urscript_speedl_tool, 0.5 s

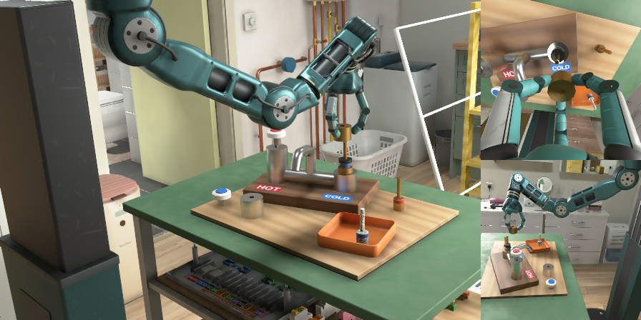R 220 417 1414, 0 100 0, 41 0 -91, 39, tips 0 -27 152, 25 14 152, -24 14 152. Base. Camera 631, -2 32 95, 100 6 0

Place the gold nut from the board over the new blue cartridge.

speedl(in_tool([0.037, -0.037, 0.017, 0.00, 0.00, -0.17]), a=5)
rq_move(213)
set_thumb([0.000, 0.000, 0.000])
set_index([-0.002, 0.003, -0.001])
set_middle([0.000, 0.000, 0.000])
set_base([0.000, 0.000, 0.000])
